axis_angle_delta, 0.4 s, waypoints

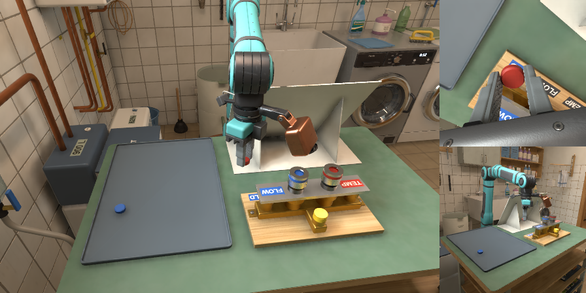R 659 -94 964, 0 -1 -100, -75 66 0, 27. Base. Camera 1201 -222 1392, -81 10 -58, 12 99 0

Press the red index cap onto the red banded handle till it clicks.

position: 5.8 13.4 6.0; rotation: -0.01 -0.01 1.00 12.1; gripper: 1.4
base: 0.0 0.0 0.0
